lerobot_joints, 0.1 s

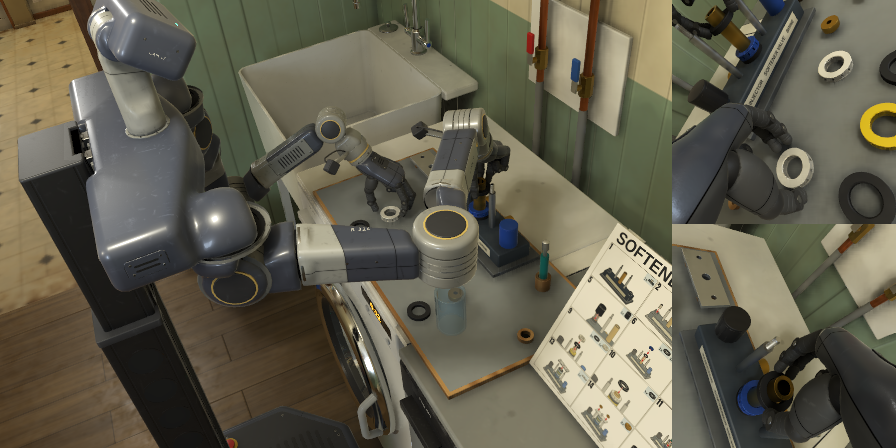R joints 18 87 -88 68 79 -55 13, 616 3 990, 0 -1 -100, 77 64 -1, 40, tips 15 18 124, 24 73 126, 6 73 125, -10 42 60, -22 40 55. L joints 49 26 -56 106 39 -85 -21, 469 152 888, 0 0 -100, -76 65 0, 50, tips 15 -14 125, 24 -79 125, 6 -79 126, -10 -40 66, -22 -39 60. Torso joints 589. Base. Camera 44 -940 1839, 20 74 -64, 92 -37 -15
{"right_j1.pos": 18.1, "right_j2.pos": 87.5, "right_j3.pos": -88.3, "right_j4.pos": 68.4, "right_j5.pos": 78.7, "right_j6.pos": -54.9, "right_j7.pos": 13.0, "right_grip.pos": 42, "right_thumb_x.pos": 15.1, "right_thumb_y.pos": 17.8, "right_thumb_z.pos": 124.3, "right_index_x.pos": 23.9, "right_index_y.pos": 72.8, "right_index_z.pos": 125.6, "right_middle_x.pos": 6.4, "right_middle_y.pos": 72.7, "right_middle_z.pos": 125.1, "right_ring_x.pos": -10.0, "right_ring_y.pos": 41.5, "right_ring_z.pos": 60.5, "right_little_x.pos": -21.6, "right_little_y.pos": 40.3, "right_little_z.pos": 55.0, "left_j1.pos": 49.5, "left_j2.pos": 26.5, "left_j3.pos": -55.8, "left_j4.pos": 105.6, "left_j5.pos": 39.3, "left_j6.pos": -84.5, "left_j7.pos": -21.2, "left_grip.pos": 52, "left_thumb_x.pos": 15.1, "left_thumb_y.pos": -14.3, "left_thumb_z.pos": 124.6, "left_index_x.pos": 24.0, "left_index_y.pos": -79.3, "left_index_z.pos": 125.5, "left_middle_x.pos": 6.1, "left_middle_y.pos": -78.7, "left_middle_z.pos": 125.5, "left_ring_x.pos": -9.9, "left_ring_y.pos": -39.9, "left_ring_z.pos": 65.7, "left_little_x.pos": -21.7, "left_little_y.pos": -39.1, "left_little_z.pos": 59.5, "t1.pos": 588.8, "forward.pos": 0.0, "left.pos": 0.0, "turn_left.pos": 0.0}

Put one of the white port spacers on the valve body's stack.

{"right_j1.pos": 17.9, "right_j2.pos": 84.9, "right_j3.pos": -90.6, "right_j4.pos": 67.8, "right_j5.pos": 76.9, "right_j6.pos": -51.8, "right_j7.pos": 13.4, "right_grip.pos": 26, "right_thumb_x.pos": 15.1, "right_thumb_y.pos": 24.8, "right_thumb_z.pos": 123.4, "right_index_x.pos": 23.2, "right_index_y.pos": 67.9, "right_index_z.pos": 125.1, "right_middle_x.pos": 6.3, "right_middle_y.pos": 68.8, "right_middle_z.pos": 124.1, "right_ring_x.pos": -10.0, "right_ring_y.pos": 42.3, "right_ring_z.pos": 58.5, "right_little_x.pos": -21.6, "right_little_y.pos": 41.3, "right_little_z.pos": 53.0, "left_j1.pos": 50.3, "left_j2.pos": 24.8, "left_j3.pos": -56.5, "left_j4.pos": 104.7, "left_j5.pos": 38.3, "left_j6.pos": -83.1, "left_j7.pos": -22.9, "left_grip.pos": 42, "left_thumb_x.pos": 15.1, "left_thumb_y.pos": -18.8, "left_thumb_z.pos": 124.5, "left_index_x.pos": 24.0, "left_index_y.pos": -74.9, "left_index_z.pos": 125.5, "left_middle_x.pos": 6.1, "left_middle_y.pos": -74.6, "left_middle_z.pos": 125.5, "left_ring_x.pos": -9.9, "left_ring_y.pos": -39.8, "left_ring_z.pos": 65.7, "left_little_x.pos": -21.5, "left_little_y.pos": -39.1, "left_little_z.pos": 59.6, "t1.pos": 589.4, "forward.pos": 0.0, "left.pos": 0.0, "turn_left.pos": 0.0}
